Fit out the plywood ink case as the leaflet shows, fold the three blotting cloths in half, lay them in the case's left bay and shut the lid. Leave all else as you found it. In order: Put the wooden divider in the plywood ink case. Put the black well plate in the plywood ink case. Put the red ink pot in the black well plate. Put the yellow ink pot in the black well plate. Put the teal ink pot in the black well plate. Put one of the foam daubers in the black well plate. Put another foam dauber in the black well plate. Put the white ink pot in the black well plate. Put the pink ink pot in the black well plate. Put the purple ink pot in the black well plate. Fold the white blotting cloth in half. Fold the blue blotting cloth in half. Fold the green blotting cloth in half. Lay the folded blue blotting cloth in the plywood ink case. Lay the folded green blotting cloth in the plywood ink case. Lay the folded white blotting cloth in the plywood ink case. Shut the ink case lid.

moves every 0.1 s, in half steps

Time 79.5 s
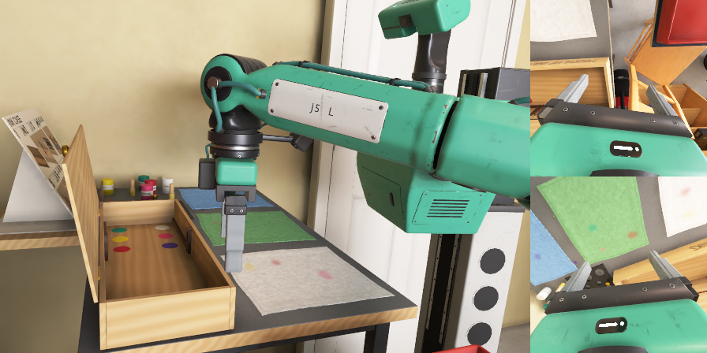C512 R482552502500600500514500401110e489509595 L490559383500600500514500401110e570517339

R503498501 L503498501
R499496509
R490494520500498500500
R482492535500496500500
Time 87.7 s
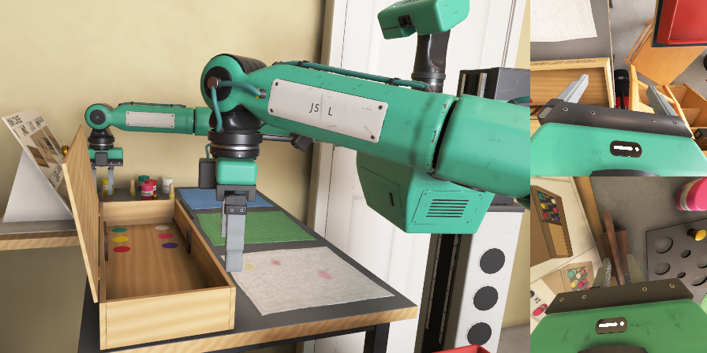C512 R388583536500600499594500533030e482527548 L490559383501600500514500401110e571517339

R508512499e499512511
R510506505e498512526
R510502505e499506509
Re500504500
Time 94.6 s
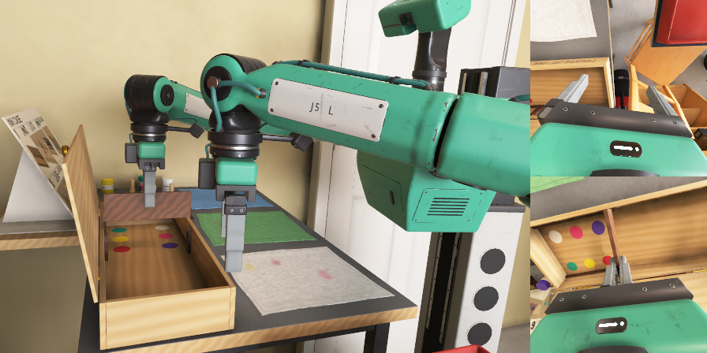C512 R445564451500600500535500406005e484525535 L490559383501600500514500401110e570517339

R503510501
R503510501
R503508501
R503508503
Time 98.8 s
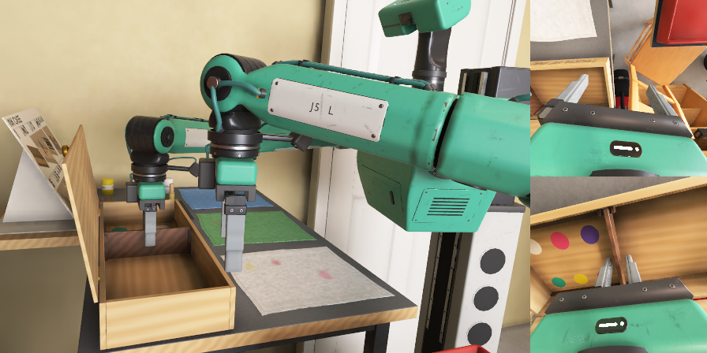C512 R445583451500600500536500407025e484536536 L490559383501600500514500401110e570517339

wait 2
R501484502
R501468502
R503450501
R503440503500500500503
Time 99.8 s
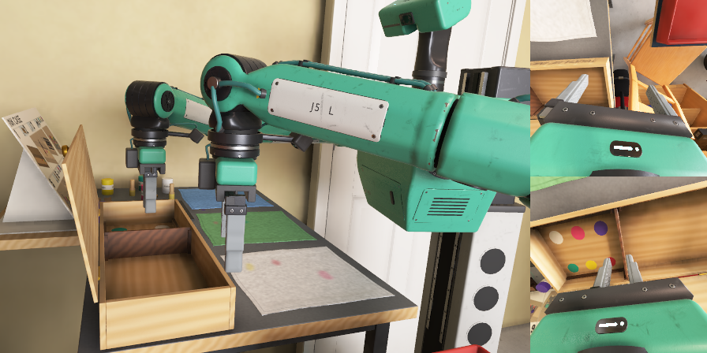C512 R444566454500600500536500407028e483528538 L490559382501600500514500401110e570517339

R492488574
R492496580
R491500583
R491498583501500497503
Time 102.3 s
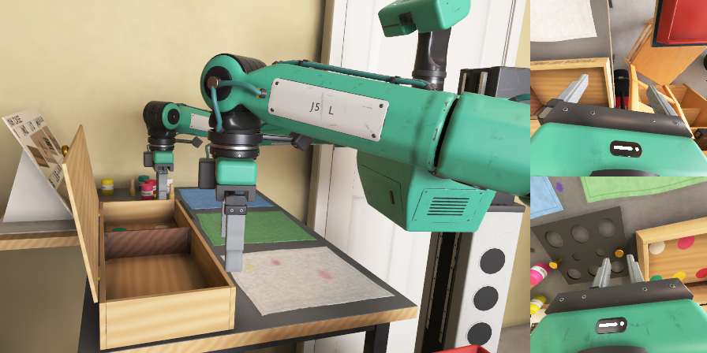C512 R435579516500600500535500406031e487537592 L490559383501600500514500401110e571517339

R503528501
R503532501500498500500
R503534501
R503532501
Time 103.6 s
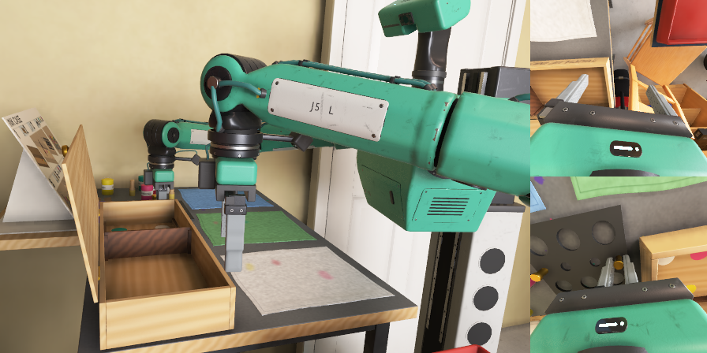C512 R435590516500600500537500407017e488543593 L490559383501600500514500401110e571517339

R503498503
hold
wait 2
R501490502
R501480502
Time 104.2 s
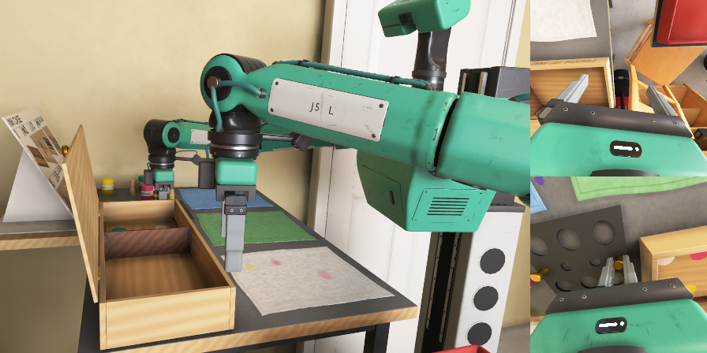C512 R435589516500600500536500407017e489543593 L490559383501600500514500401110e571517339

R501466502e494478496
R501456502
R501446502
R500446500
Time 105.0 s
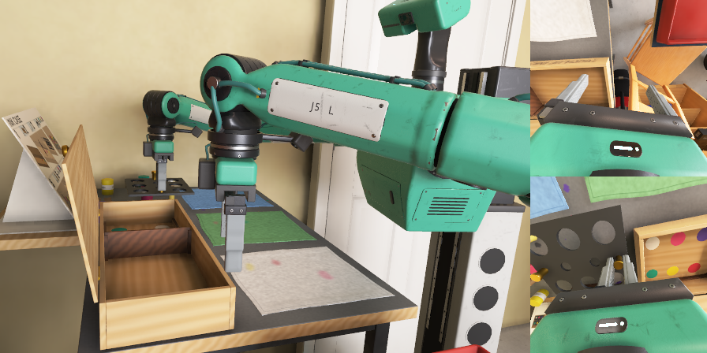C512 R435570516500600500536499407017e487534592 L490559383501600500514500401110e571517339

R501470502
R501478502
hold
hold
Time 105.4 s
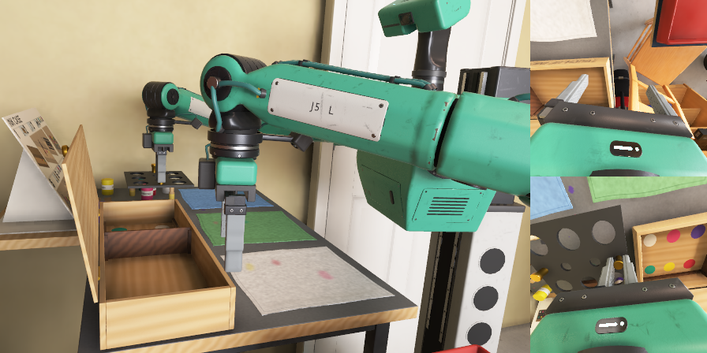C512 R434566516500600500536499407017e487532591 L490559383501600500514500401110e571517339

hold
hold
R504496492
R504496480
R506496467
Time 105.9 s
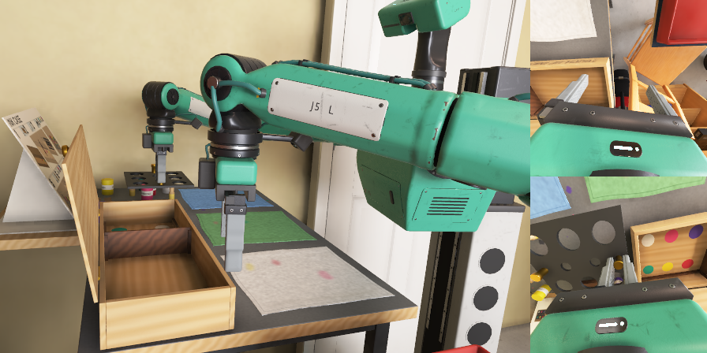C512 R435566514500600500536499407017e486532589 L490559383501600500514500401110e571517339

R507498458
R507498449e489492459
R507498445
R509496443501500502500
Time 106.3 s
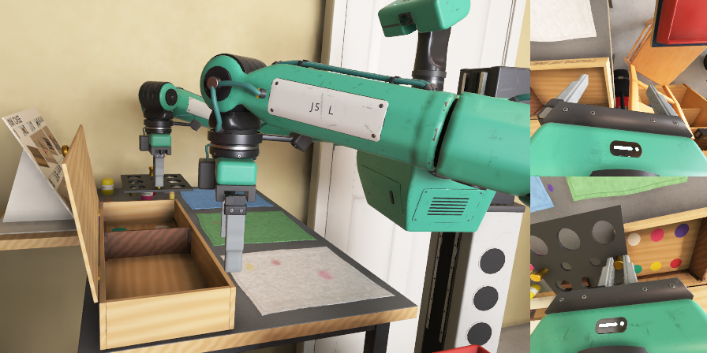C512 R436566503501600500536499407017e484531581 L490559383501600500514500401110e571517339

R508496441
R508496441
R511498442
R509498443
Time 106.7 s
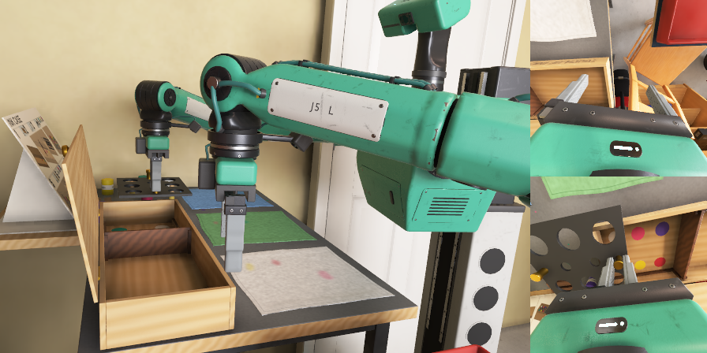C512 R438566490500600500536500407017e482531571 L490559382501600500514500401110e571517339

R509498443
R509496443
R508498441
R510498440e499490439
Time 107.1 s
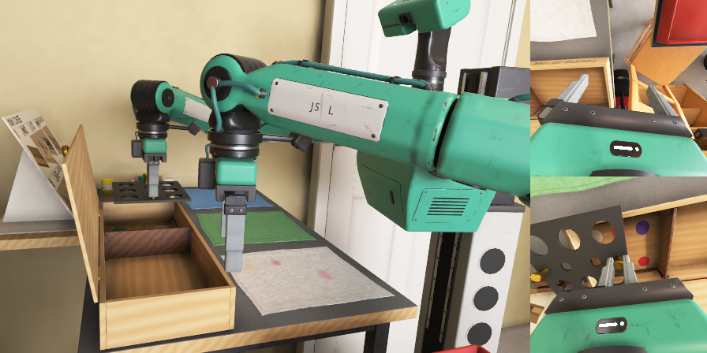C512 R439566477500600500536500407017e481530559 L490559383501600500514500401110e571517339

R510502440e501490439
R509504443
R508508447
R509512455
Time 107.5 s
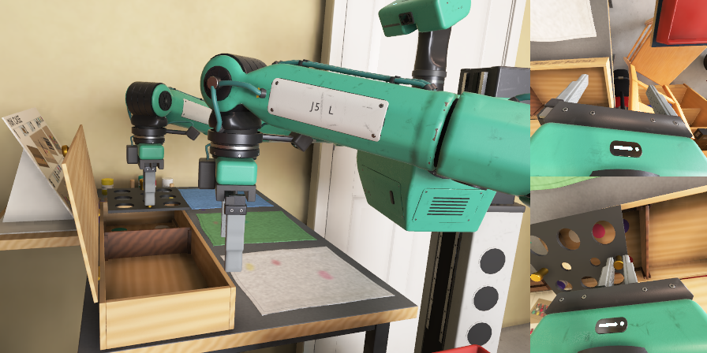C512 R441568465500600500536500407017e482529547 L490559382501600500514500401110e571516339

R509510463
R507508475
R505504484
hold
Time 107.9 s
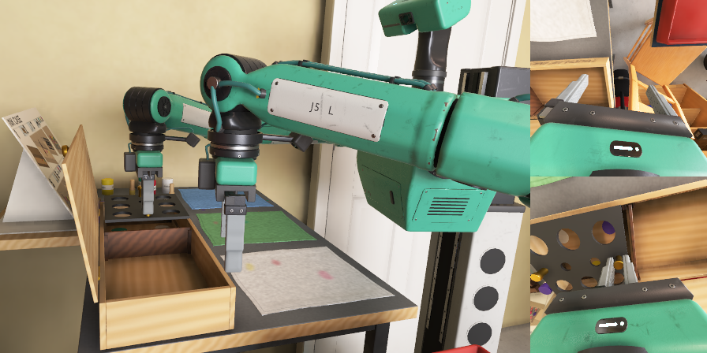C512 R442570458500600500536500407017e483530541 L490559382501600500514500401110e571516339

R502498499
hold
hold
R503498503
R503502503
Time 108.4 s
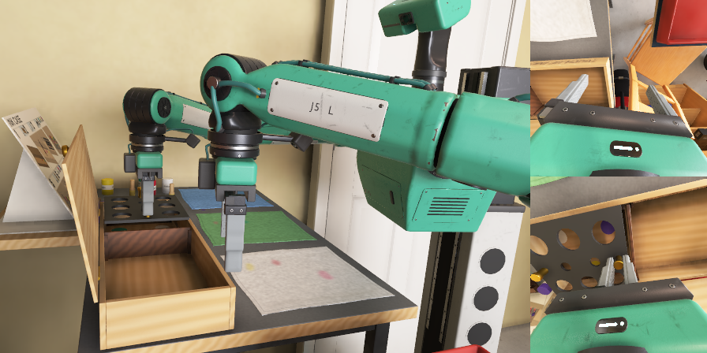C512 R442570458500600500536500407017e483530541 L490559383501600500514500401110e571516339

R503506503
R501508502
R501508502
R503510501
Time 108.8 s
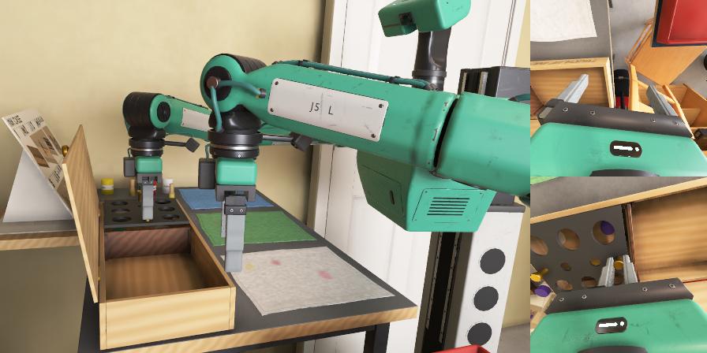C512 R442573458500600500536500407017e483531541 L490559383501600500514500401110e571516339

R503510503
R503508503
R503508503
R503508501
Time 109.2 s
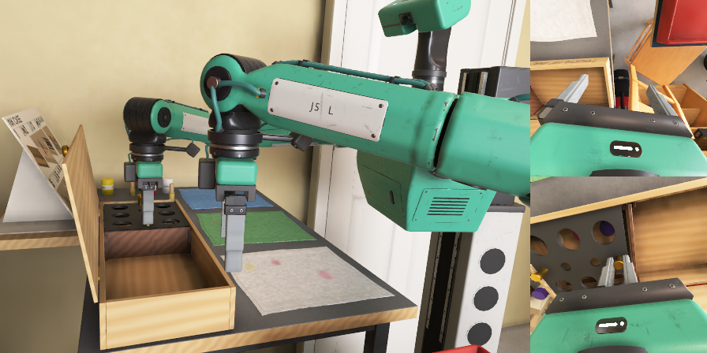C512 R442575458500600500536500407017e483533541 L490559383501600500514500401110e571516339

R501510502
R501510504
R503510503
R503508503
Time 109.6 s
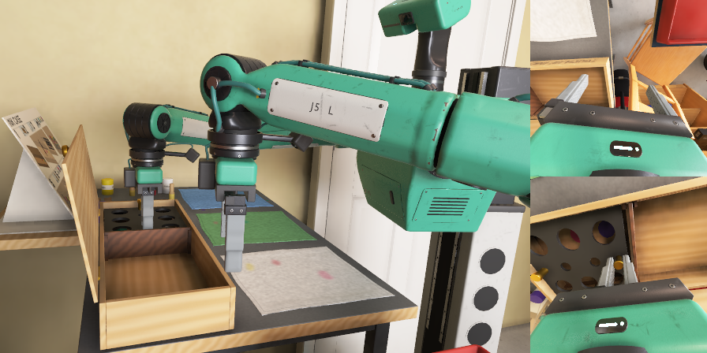C512 R442578458500600500536500407017e483534542 L490559383501600500514500401110e571516339

R503508501
R501508502
R503508503
R503508503
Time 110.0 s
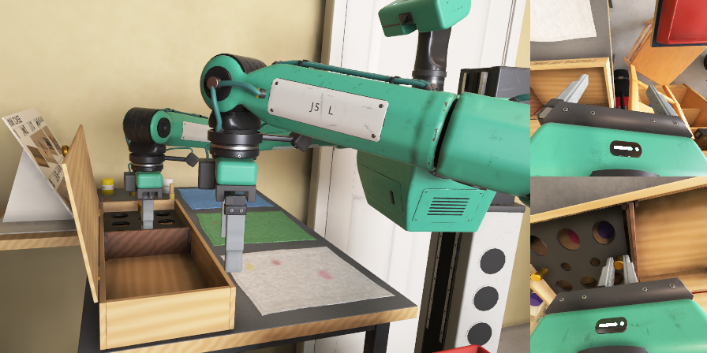C512 R442580458500600500536500407017e483536541 L490559382501600500514500401110e571516339

R503510503
R501510502502502499500e502498493
R503510501
R503508503
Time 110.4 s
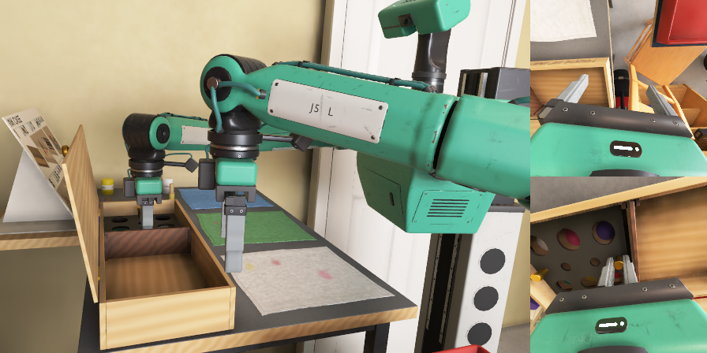C512 R442583457500600500536500407017e483536541 L490559382501600500514500401110e570517339

R503506503
R501508504
R501510504
R503510501
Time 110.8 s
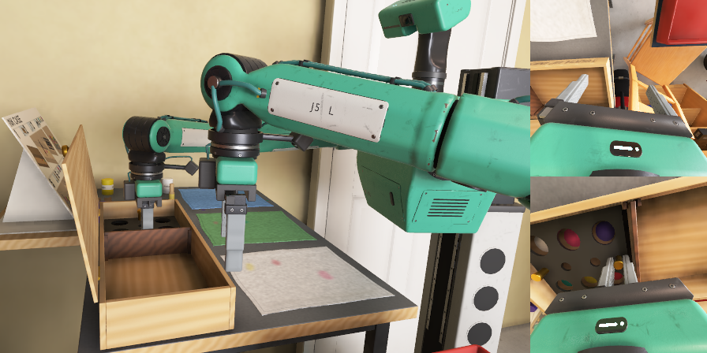C512 R442584458500600500536500407017e483537541 L490559383501600500514500401110e570517339

R503498501
hold
hold
hold
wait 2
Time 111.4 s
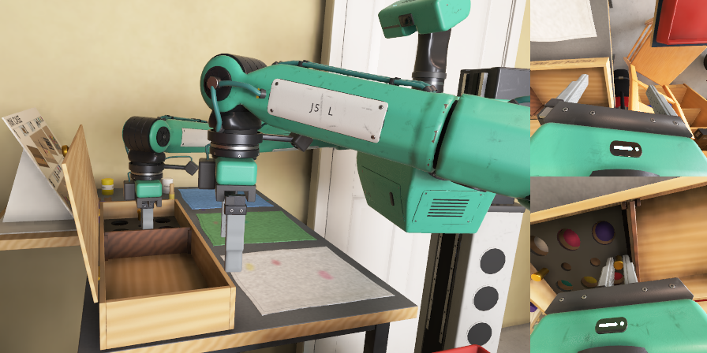C512 R442584457500600501536500407017e483537541 L490559383501600500514500401110e570517339

R501498504498500501510
R501498504498500501506
hold
R503498501
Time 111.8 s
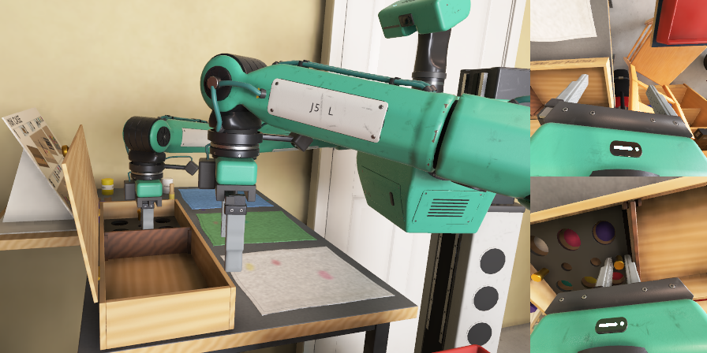C512 R442584458500600500536500407023e483537542 L490559383501600500514500401110e570517339

hold
hold
hold
R501484504
R501468504
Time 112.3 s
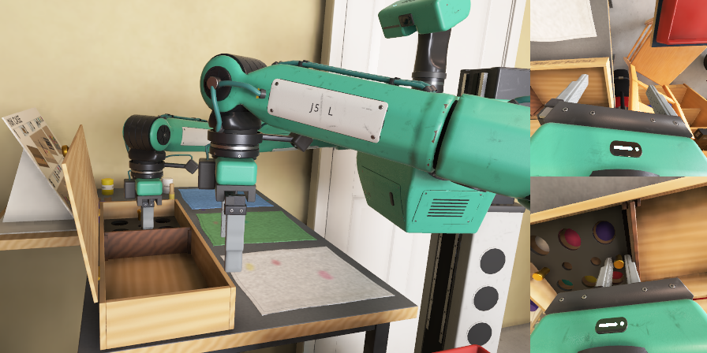C512 R442582458500600500536500407023e483537542 L490559383501600500514500401110e570517339

R503448503
R504436505
R502428514
R503430528500500500504
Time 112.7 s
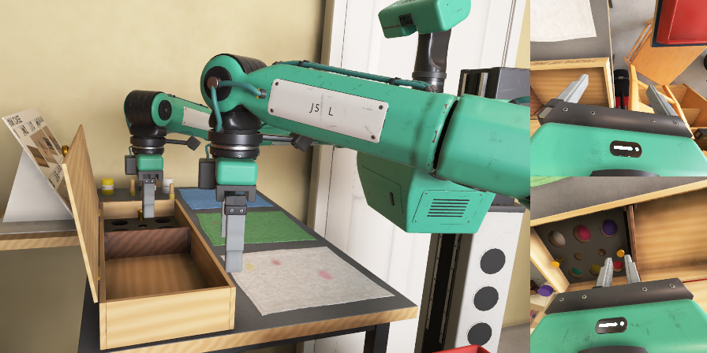C512 R442569459500600500536500407023e482531542 L490559382501600500514500401110e570517339

R498444547
R495462563e495480548 Le496500501
R489480575
R482492581500500500505
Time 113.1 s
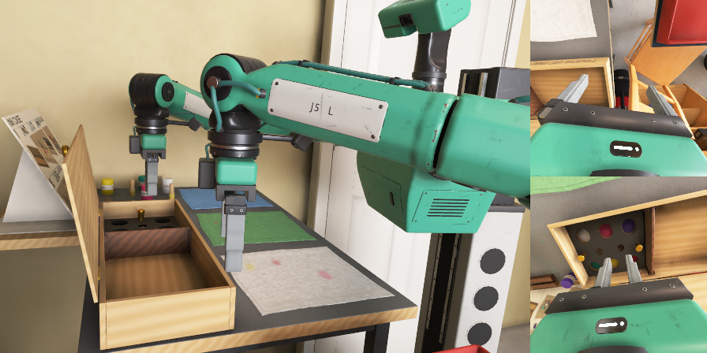C512 R440563473500600500536500407032e481527553 L490559383501600500514500401110e570517339

R481500584
R480498582
R482498581
R483498583502500499504
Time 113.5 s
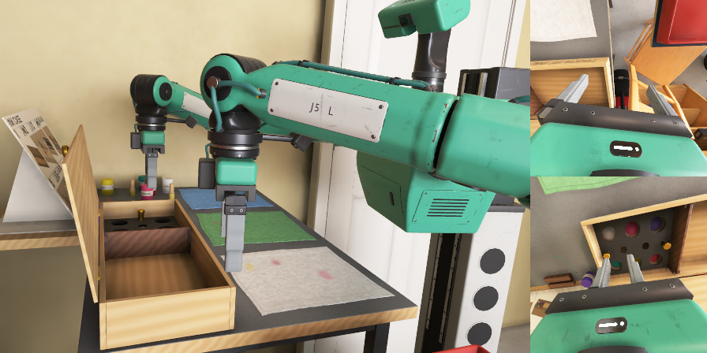C512 R435563489500600500536500407036e481529567 L490559383501600500514500401110e571517339

R481498584e508498558
R481498584e507494554
R483498583
R483500583500500500505
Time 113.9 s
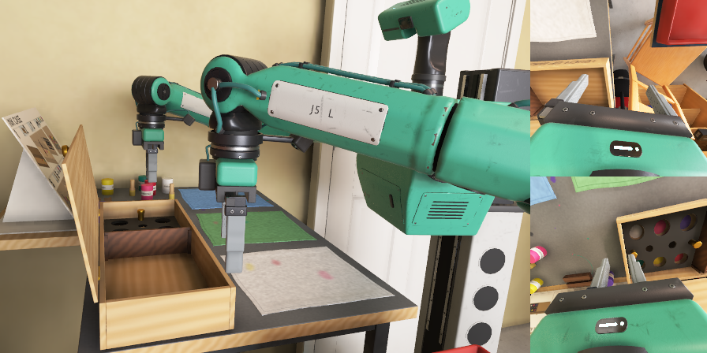C512 R431563507500600500536500407041e483529580 L490559383501600500514500401110e571518339

R480496582
R481500584
R482498581
R482498581500500500505
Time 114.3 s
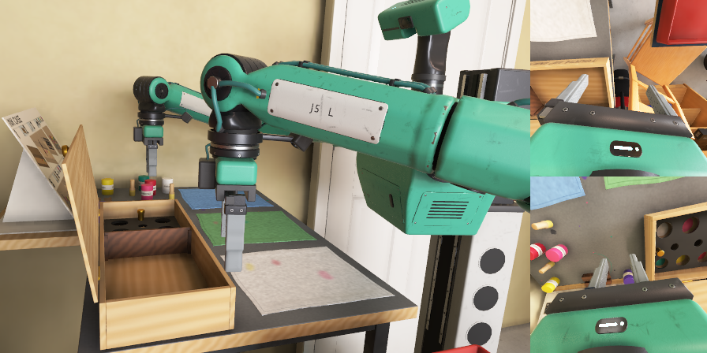C512 R426563524500600500536500407046e486530591 L490559383501600500514500401110e570518339

R480498582e515494541
R481498584
R483498583
R483500583500500500504
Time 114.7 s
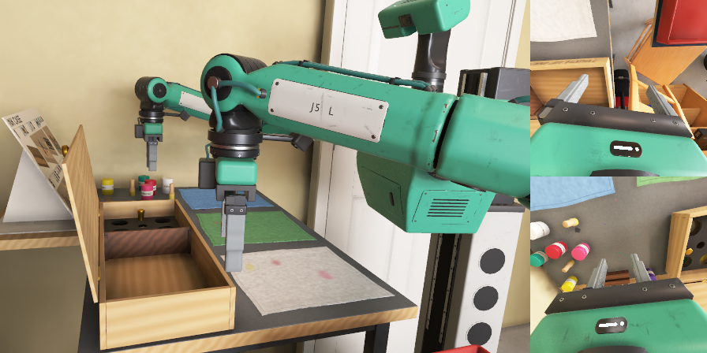C512 R422563541500600500536500407050e490529600 L490559383501600500514500401110e571517339

R480498582
R480498582
R482498581
R482498581500500500505e514490525
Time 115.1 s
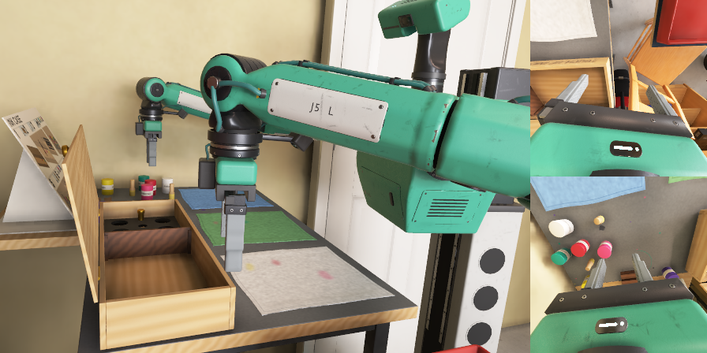C512 R417563558500600500536500407055e493529607 L490559383501600500514500401110e571517339

R483500583
R482500581
R482510575
R484520566
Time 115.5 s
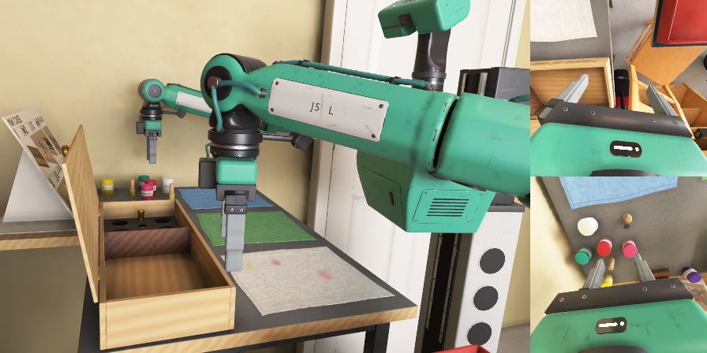C512 R413565574500600500536499407055e496528612 L490559383501600500514500401110e571517339

R487532550
R491538532
R495534518
R497524511
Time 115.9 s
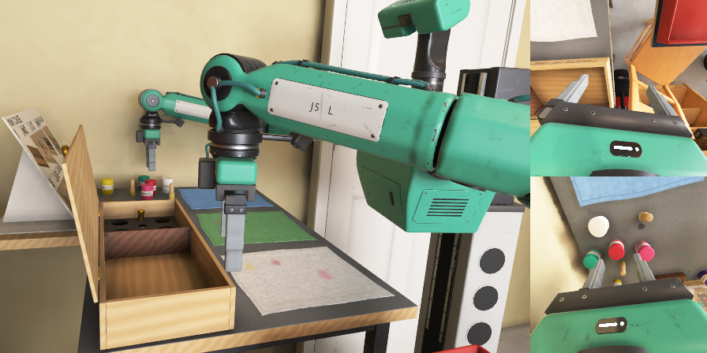C512 R411572581500600500536500407055e497531614 L490559383501600500514500401110e571517339

R500510506
hold
R503498501
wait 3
R502498499
R501498497
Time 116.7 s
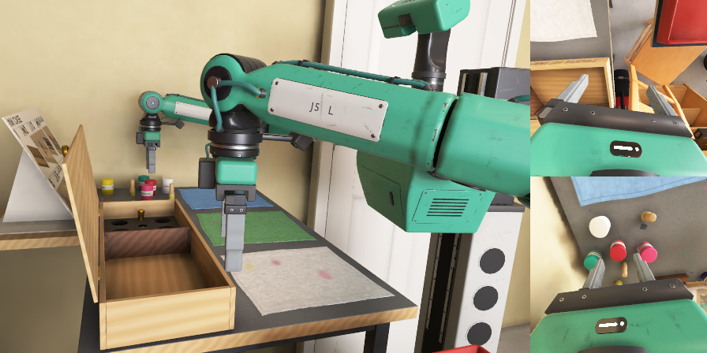C512 R410573581500600500536500407055e497531614 L490559383501600500514500401110e571517339

hold
hold
hold
R503506501
R503514501
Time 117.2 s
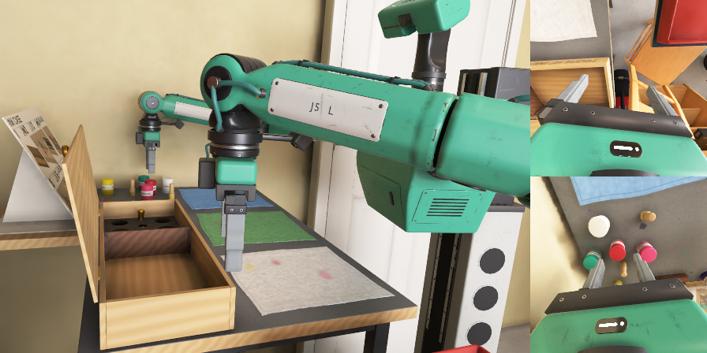C512 R410573581500600500536500407055e497532614 L490559383501600500514500401110e571517339

R503522501
R501526502501500502500
R501532504
R501536504
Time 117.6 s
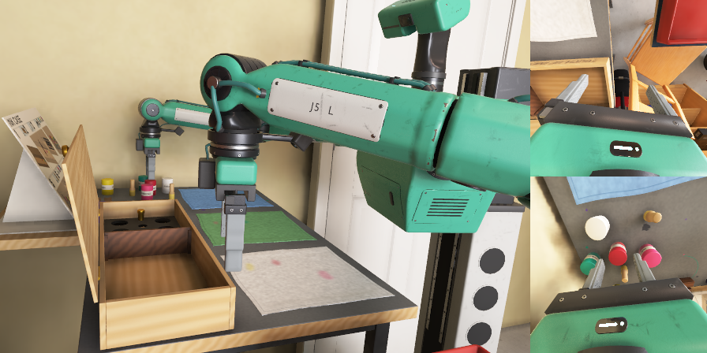C512 R410579581500600500536500407055e498534614 L490559383501600500514500401110e571517339

R501532502e496506495
R501526502e494502494
R501518502e496508493
R503512501
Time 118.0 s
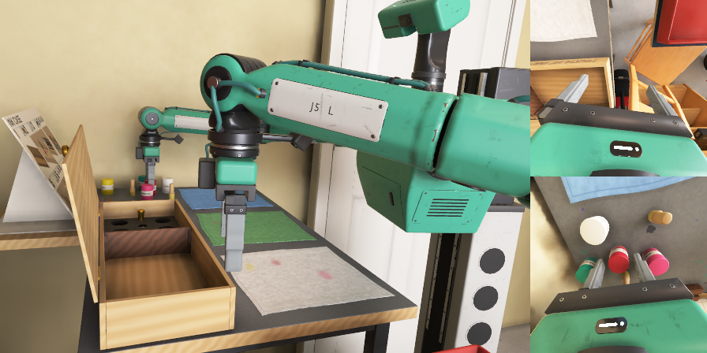C512 R410585581500600500536500407055e498536614 L490559383501600500514500401110e571517339

R503506501
hold
hold
hold
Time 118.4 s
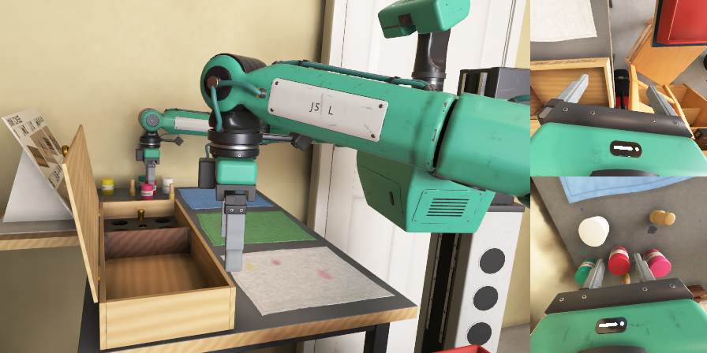C512 R410586582500600500536500407055e498537614 L490559383501600500514500401110e571517339

R502498499500500500475
hold
hold
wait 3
R503484501
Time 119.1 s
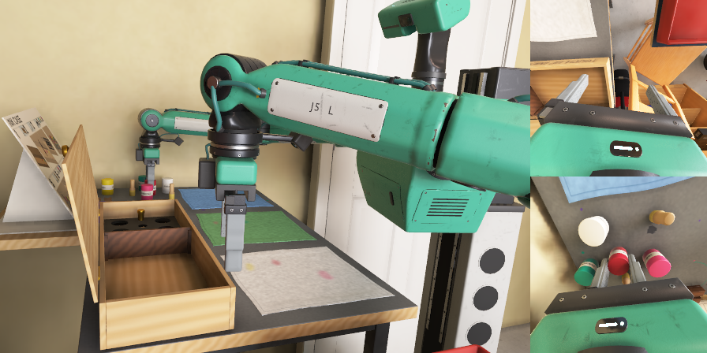C512 R410586581500600500536500407035e498537614 L490559383501600500514500401110e571517339

R503468501
R502450499
R504438499
R503426497
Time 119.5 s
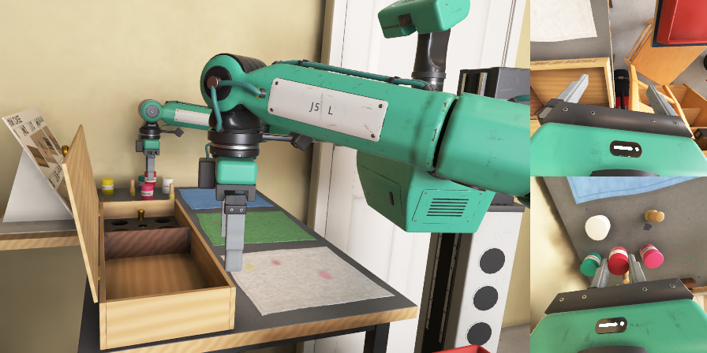C512 R410577581500600500536500407035e498533614 L490559383501600500514500401110e571517339

R504424494
R505438477
R509460457e485480480
R513480437e481488475
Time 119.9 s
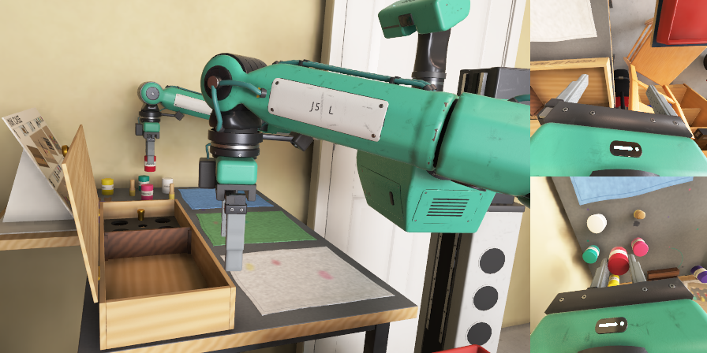C512 R411565577500600500536500407035e496528612 L490559383501600500514500401110e571517339

R516490426e486498475
R516496419e481504468
R515498417e480506464
R516498419e479504462
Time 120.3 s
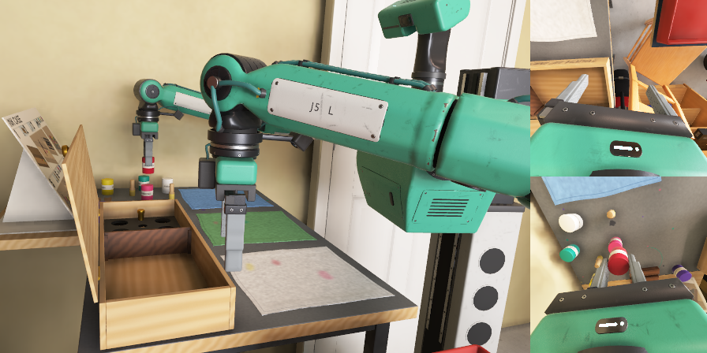C512 R414564560500600501536501407035e493528607 L490559383501600500514500401110e571517339

R518498419e482502464
R516496419
R516498419
R516498419
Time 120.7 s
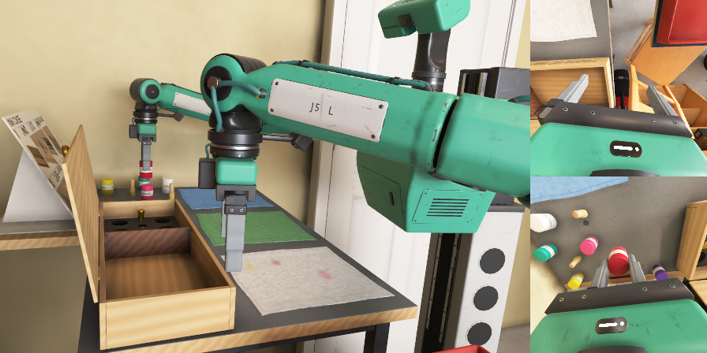C512 R417564543500600500536501407035e489529599 L490559383501600500514500401110e571517339

R516498419
R517496421
R517496421
R517498421e483496447
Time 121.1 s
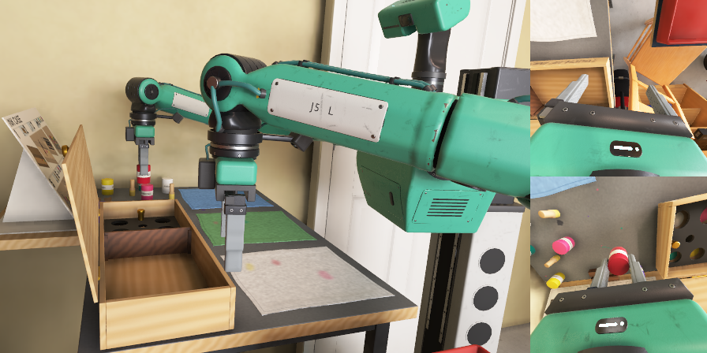C512 R420564526500600500536501407035e486529590 L490559383501600500514500401110e571517339

R516498419e484492444
R516496419
R516496419
R517498421
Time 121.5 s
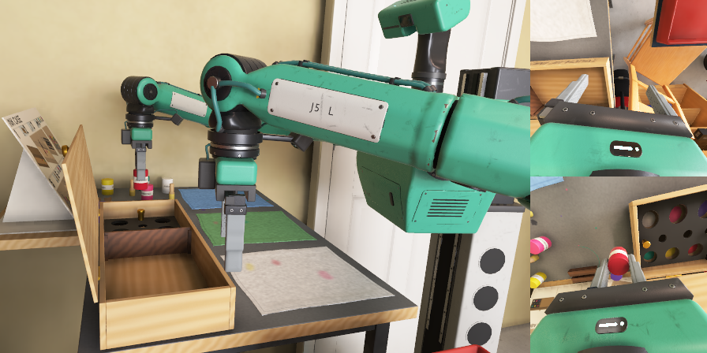C512 R423564508500600500536500407035e483528578 L490559383501600500514500401110e571517339

R517498421
R517498421
R517496421
R517496421e497492432
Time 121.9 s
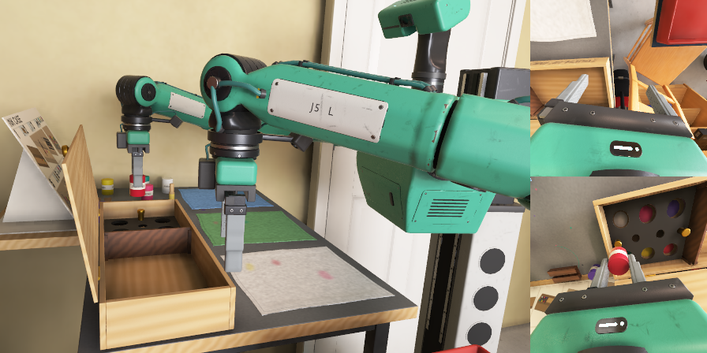C512 R426564491500600500536500407035e481528565 L490559383501600500514500401110e571517339

R517498421e497488427
R517498421
R517496421
R512500420
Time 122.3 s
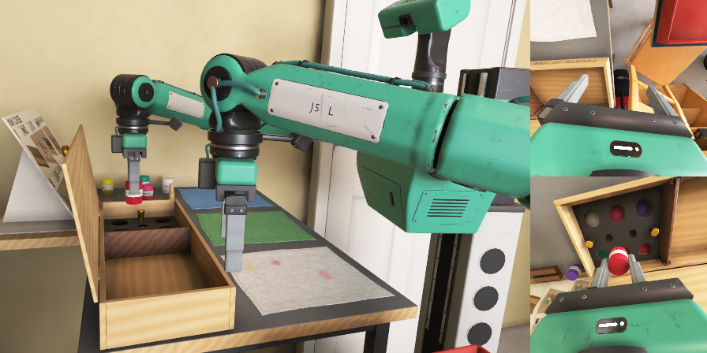C512 R429564474500600500536500407035e481526550 L490559383501600500514500401110e571517339

R508506422
R499518431
R493530446
R492540469
